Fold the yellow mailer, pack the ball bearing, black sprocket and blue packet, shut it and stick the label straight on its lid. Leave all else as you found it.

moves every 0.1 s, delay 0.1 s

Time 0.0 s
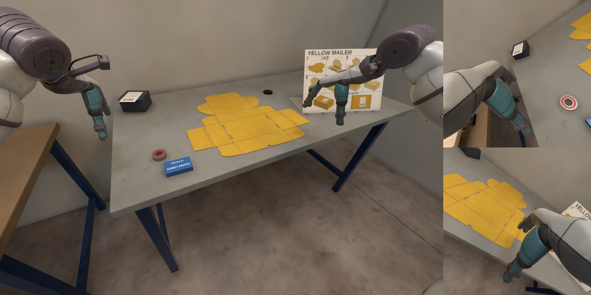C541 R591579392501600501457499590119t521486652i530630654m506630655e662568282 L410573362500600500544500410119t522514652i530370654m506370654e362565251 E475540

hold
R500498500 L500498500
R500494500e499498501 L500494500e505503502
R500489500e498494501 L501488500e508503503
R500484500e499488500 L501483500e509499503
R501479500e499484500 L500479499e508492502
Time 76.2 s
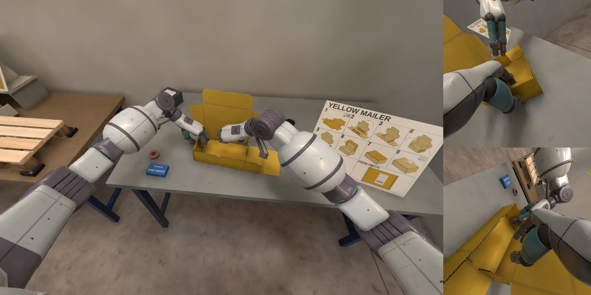C550 R510642382513581558402504517038t521529653i530587655m506587655e608629278 L468665394507600499401507513006t523445648i530420655m506417653e391612302 E503549

R468492484514508492500
R470497485515507491500
R471503486515507491500
R472503487515507492500
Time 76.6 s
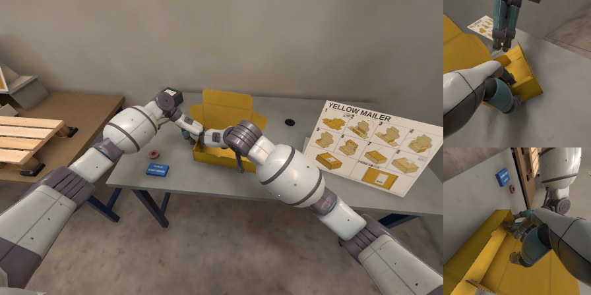C550 R499638377526568569404510527040t521528653i530588655m506588654e599634277 L468665394507600499401507513005t523445648i530420655m506417653e391612302 E503549

R472505486515508492500
R471506487515508491500
R467509488514507491500
R465512491513506492500
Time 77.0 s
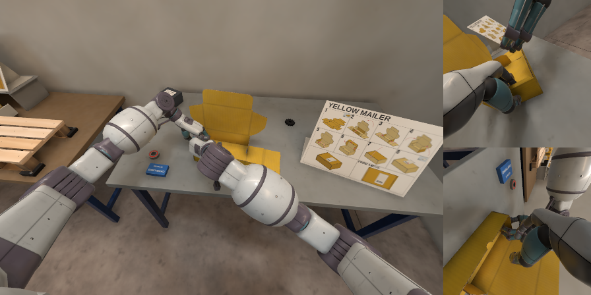C550 R488638372541549577409513540040t521528653i530588655m506588654e584643273 L468665394507600499401507513005t523445648i530421655m506417653e391612302 E503549

R469516496509504495500
R477517501
R488511503501500499500
R496506501
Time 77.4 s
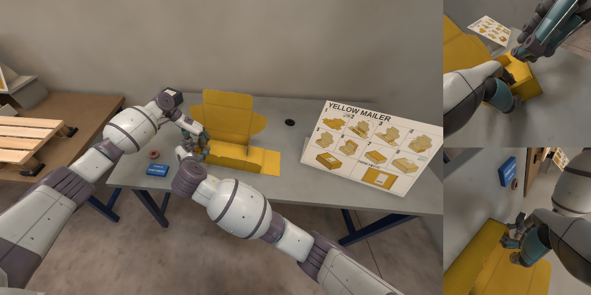C550 R477642371549535580413514547040t521528653i530588655m506588654e571647270 L468665394508600499401508513005t523445648i530420655m506417653e392612303 E503549

hold
R500502500500500500500
hold
hold
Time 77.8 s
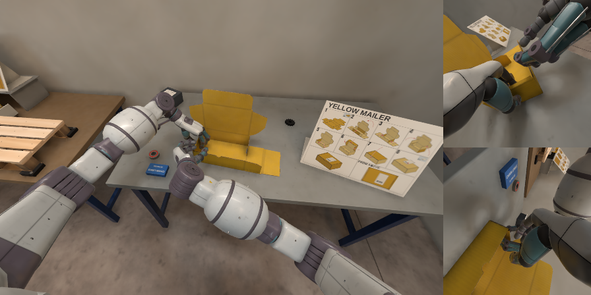C550 R475643371549535580413514547040t521528653i530588655m506588654e570648270 L468665394507600499401507513005t523445648i530421655m506417653e391612302 E503549

hold
Lt503480490m501506498
hold
hold
R500501501
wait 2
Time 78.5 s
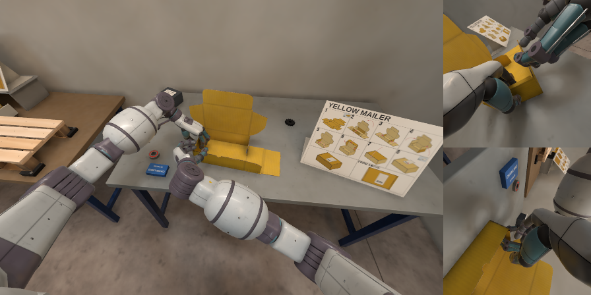C550 R475644371549535580413514547040t521528653i530588655m506588654e570648270 L468665394508600499401508513005t523445648i530421655m506417653e391612302 E503549

R500501500
L500500500500500500500
hold
hold
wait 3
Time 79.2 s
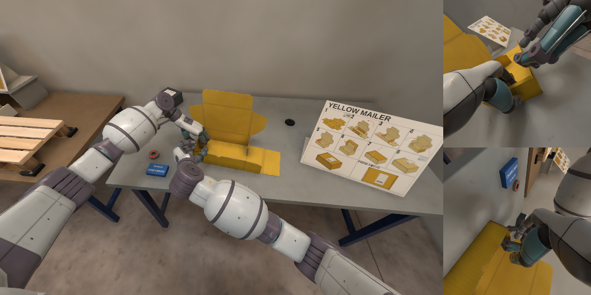C550 R475644371549535580413514547040t521528653i530588655m506588654e570648270 L468665393508600499401508513005t523445648i530420655m506417653e391612302 E503549

Lt504480490
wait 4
L500499499
L499498498
hold
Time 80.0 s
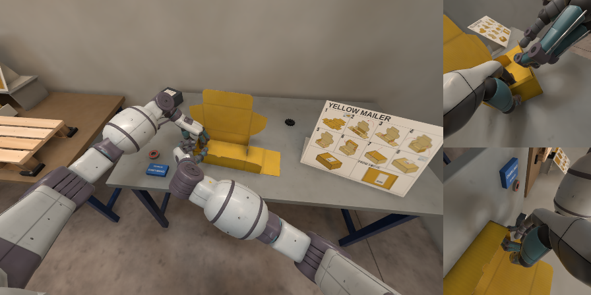C550 R475644371549535580413514547040t521528653i530588655m506588654e570648270 L468665393508600499401508513005t524444648i530420655m506417653e391612302 E503549

hold
hold
hold
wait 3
R499506511500505500500
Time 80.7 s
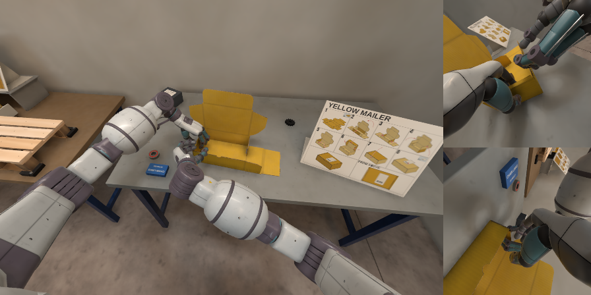C550 R475644371549535580413514547040t521528653i530588655m506588654e570648270 L467665393508600499401508513005t524444648i530420655m506417653e391612302 E503549

R498511520500509500500
R497513517500507500500
R498513506500503500500
R501511500
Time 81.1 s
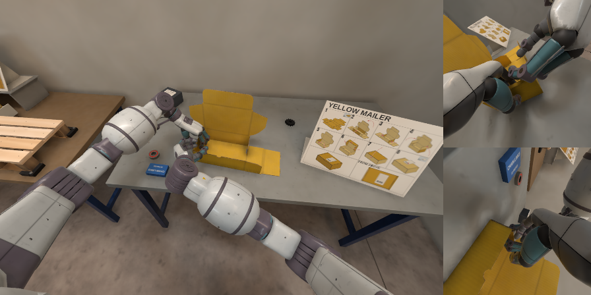C550 R475648376556535575417514555040t521528653i530588655m506588654e564648271 L468665393508600499401508513005t524444648i530420655m506417653e391612302 E503549

R502509499 L501499499500500501500
R502510499
R503512499 Lt504479490i499520494
R504513500
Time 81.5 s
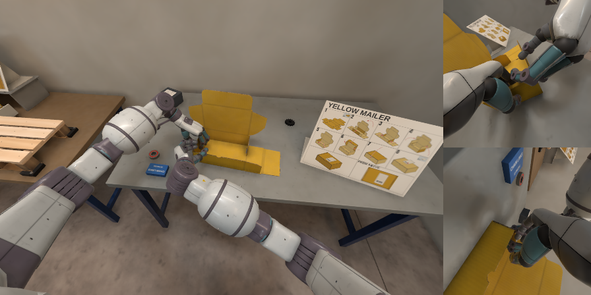C550 R475650376555534576417512555040t521528653i527587654m506588654e564649270 L467665393507600500401507513003t524444648i530421655m506418653e391612302 E503549

R504514500
R504513500i505502500 Lt504479490i499520493m500507498
hold
Ri507501500
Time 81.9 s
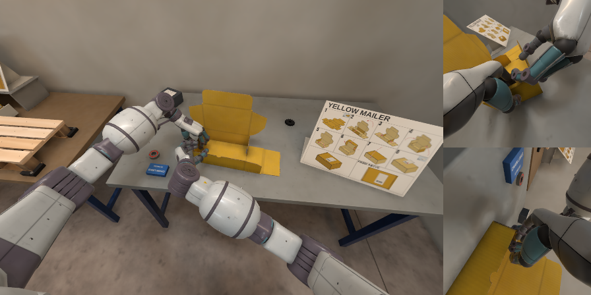C550 R475651377555534576417510555040t521528653i526588654m506588654e565649269 L467665393507600500401507513003t523444648i530421655m506418653e391612303 E503549

hold
R503512500i507501501
R503516500i507501501
R502519500i508500501
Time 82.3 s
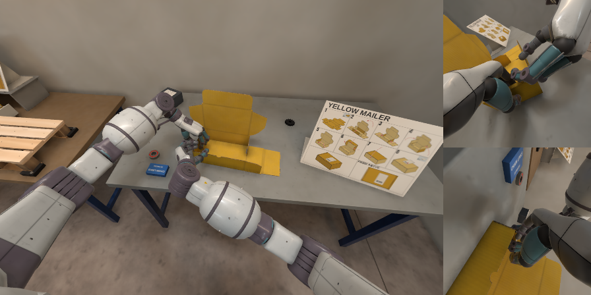C550 R476651377554534577417510555040t521528653i527589654m506588654e565649269 L467665393507600499401507513003t523444648i530421655m506418654e391612303 E503549

hold
Ri509501501
hold
Ri509502501
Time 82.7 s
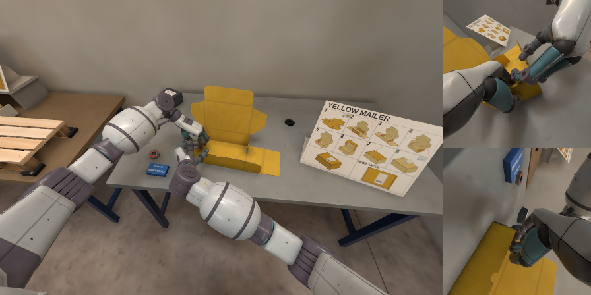C550 R476651377554534577417508555040t521528653i527587654m506588654e565650268 L467665393507600499401507513003t523444648i530421655m506418654e391612303 E503549

Lt504483492i499515495m500505498
Lt501494498i500505499m500502500
Ri509503501 Lt500501500i501500500m500499500
Ri510503501 Li500499500
Lm500499500
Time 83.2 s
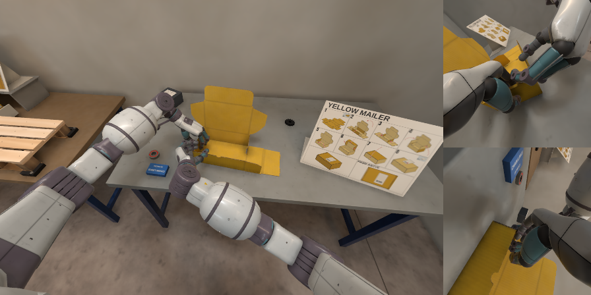C550 R476651377554533577417508555040t521528653i528587654m506588654e565650268 L467665393507600499401507513006t522445649i530420655m506417654e391612303 E503549

Ri510503501 Lt501500500i500499500m500499500
Lt501501500i500497500m500497500
Lt500512502i500494500m500493500
Lt500524503i500492499m500490500
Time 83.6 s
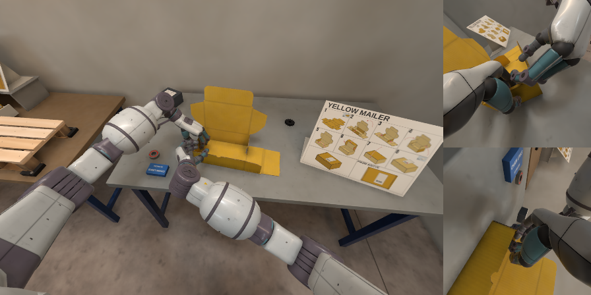C550 R476651377555533577417508555040t521528653i530587654m506588654e565650269 L467665393507600499401507513011t522448649i530418655m506415654e391612303 E503549

Lt499525503i500491499m500489500
Ri510503501 Lt499520502i500490499m500489500
Lt500512501i500493500m500492500
Lm500497500
